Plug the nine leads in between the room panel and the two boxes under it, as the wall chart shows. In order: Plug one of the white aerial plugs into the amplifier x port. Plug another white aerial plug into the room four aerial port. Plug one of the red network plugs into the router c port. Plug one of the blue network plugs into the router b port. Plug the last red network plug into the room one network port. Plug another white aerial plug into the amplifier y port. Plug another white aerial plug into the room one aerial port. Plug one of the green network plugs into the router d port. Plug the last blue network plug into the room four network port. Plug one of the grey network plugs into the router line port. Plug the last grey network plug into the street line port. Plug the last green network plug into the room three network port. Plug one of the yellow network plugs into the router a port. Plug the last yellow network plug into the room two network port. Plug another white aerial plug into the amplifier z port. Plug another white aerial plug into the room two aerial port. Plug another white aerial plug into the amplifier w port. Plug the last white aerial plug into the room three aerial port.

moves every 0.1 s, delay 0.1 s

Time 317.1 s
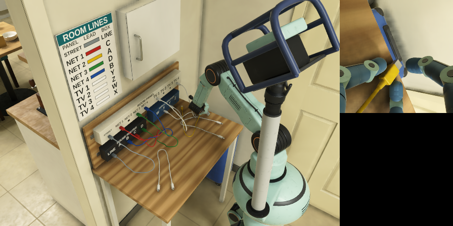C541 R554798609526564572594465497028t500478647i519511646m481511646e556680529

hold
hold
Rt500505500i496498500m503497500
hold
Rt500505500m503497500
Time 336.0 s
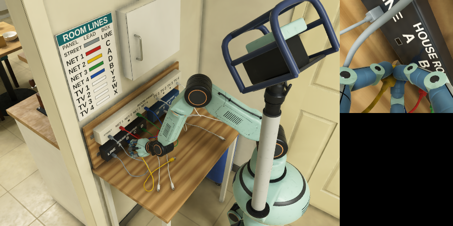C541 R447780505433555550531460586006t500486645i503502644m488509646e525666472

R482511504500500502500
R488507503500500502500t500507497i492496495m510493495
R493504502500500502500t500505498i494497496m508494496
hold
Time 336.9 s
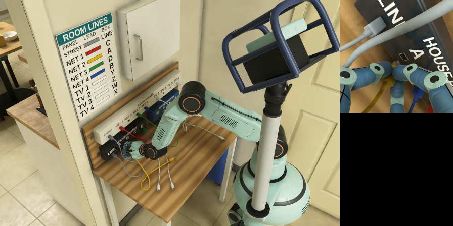C541 R441784506431553550532461586006t500485646i503502644m487509646e522672472

hold
R501500500
hold
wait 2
R496499502502501501500
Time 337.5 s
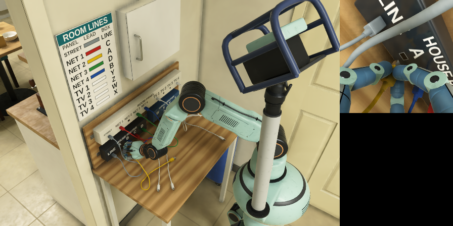C541 R442784506431553550532461586006t500485646i503502644m487509646e522672472

R493499505503501502500
R493500505
R496500503501500500500
R498501502501500500500
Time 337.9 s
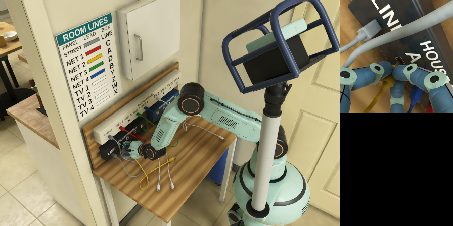C541 R439784508431550552533459585006t500485646i503502644m487509646e521674473

R498501502
R497501503
R497500502
R497500502
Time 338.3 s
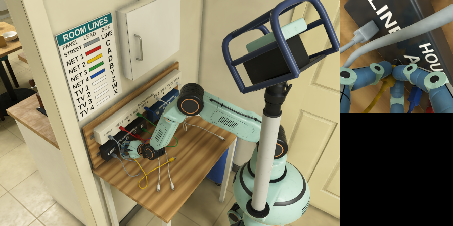C541 R438784509431550552533458585006t500485646i503502644m487509646e521675473

R497501502t500507497i493496496m510493495
R498501502t500508497i492495495m511493494
Rt500509496i491495494m512492493
hold
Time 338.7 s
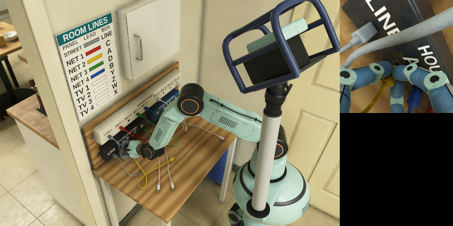C541 R438784509431550552533458585006t500485646i503501644m487508646e521675473

hold
R497502502
R496502503
R496502504
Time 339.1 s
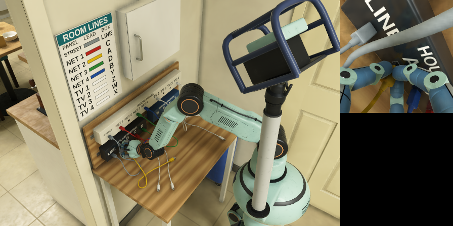C541 R437784509431550552533458585006t500486646i503501644m487508646e521675473

R496502503
hold
R497503503
hold
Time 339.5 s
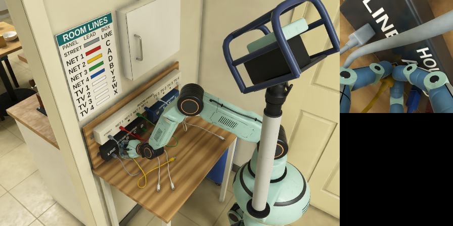C541 R437784510431550552533458585006t500486646i502501644m487508646e521676474

hold
R498501501
R500500500t500506497i497498497m508495495
R502501498500500499500t500499500i507504501m501499499
R505502496501499499500t500495501i514508503m496502501
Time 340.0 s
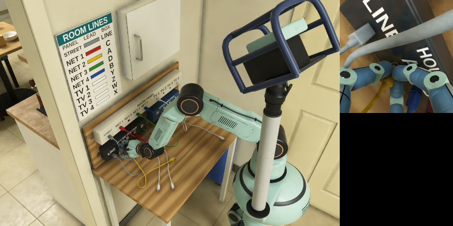C541 R437784510431550552533458585006t500485646i503501644m487508646e521675474

R507503495t500494501i515509503m495501501
R508503494500499499500t500495501m495501501
R506502496500499499500i505503501
R504501498t500498500m499500500
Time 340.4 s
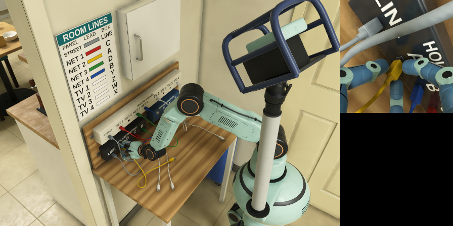C541 R440785508431551551531457585023t500480647i516509646m483510647e521675473

R502501499
hold
hold
R500500500t500501500
Rt500505500i495497500m505498500
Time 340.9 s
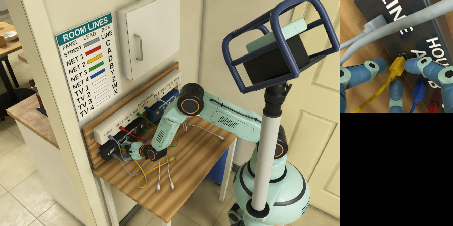C541 R441786507431551551531457585026t500478647i518510647m482510647e521675473

hold
Rt500505500i495497500
Rt500505500i495497500m505497500
Rt500505500i495497500m504497500
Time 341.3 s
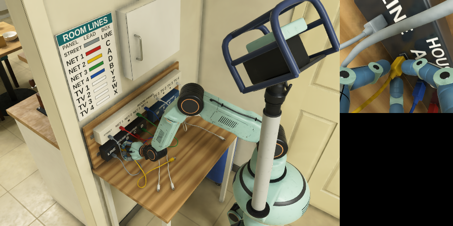C541 R441786507431551551531457585016t500484647i513508647m487508647e521674473

Rt500505500i495497500m505497500
Rt500500499i494497500m500500499
R500500500501500500500t500500499i494497499m500500499
Rt500506497i494496496m507496496
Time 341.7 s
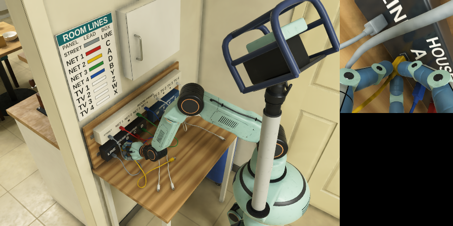C541 R441786507431551551531457585009t500486647i509505648m488507647e521674473

Rt500508497i492496494m510494495
Ri493496495m510494496
hold
R499500500
R499499501
R498498501
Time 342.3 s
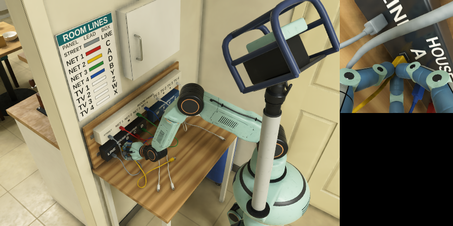C541 R441786507431550551531456584005t500488646i506504646m490506647e521674472

R497498502
R496498503
R495498504
R494499504
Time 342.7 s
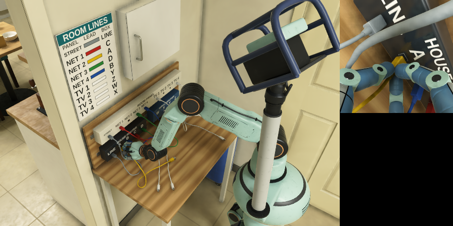C541 R441785507431551551531456585004t500488646i506503646m489506647e521674473

R493499505
R492499506
R491498507
hold
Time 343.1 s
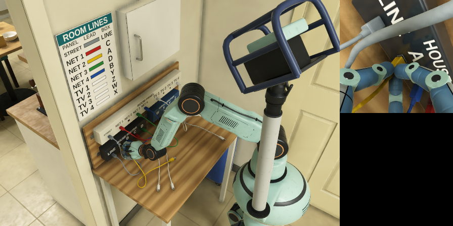C541 R440785508431551551530456585004t500488646i505503645m489505647e521674473

R494497504
hold
R495498503
R497499501
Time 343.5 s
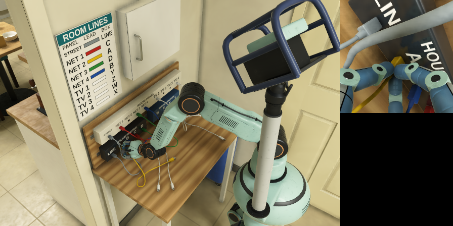C541 R440784508431551551530456585004t500488646i505502645m489505647e521674473

R499500500
R500500499
R500500499
hold
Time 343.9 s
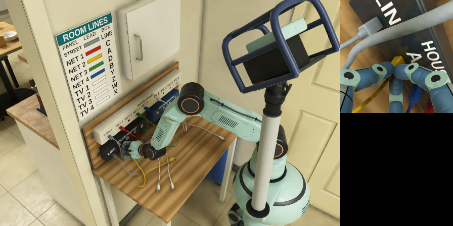C541 R440785508431551551531456585004t500488646i504503645m489506647e521674473

hold
Rt500504498i498499498m507496496
Rt500498500i504502500m501499498
R500500500500500499500t500492500i512506501m495503499
Rt500490501i514508502m492504500
R500500500500500500500t500491501m492505500
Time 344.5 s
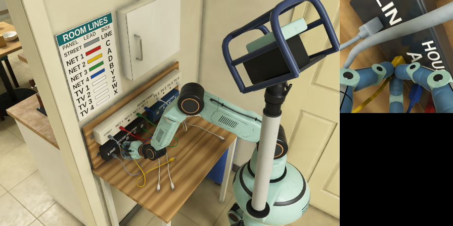C541 R440785508431551551530456584011t500485646i510506645m488507646e521674473

R500499500t500496500
R502498499t500499500m498501500
R504496497
R507494495
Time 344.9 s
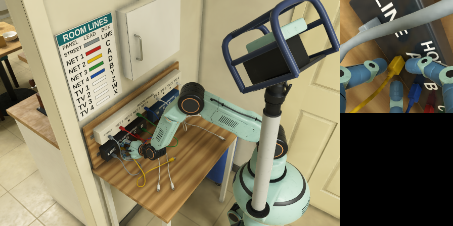C541 R440784507431551551531456584027t500479646i519511647m481511646e522673472

R509491493
R511489491
R512488491
R511490492
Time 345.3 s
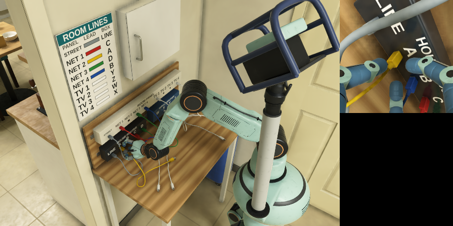C541 R444780505431551551530456584027t500479647i519511647m481511647e524669471

R509492494
R505495496
hold
R500501500
